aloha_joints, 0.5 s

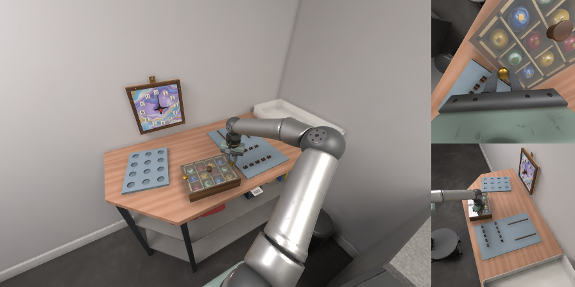R joints 71 56 68 97 -57 68 -125, 518 -257 88, 0 0 -100, 69 73 0, 25. Torso joints 530. Camera 8 109 704, 69 -37 -62, -47 -88 0
[1.244, 0.986, 1.183, 1.689, -0.989, 1.182, -2.174, 0.22, 0.530]

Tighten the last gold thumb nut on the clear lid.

[1.186, 0.891, 1.050, 1.686, -0.863, 1.097, -1.501, 0.18, 0.529]
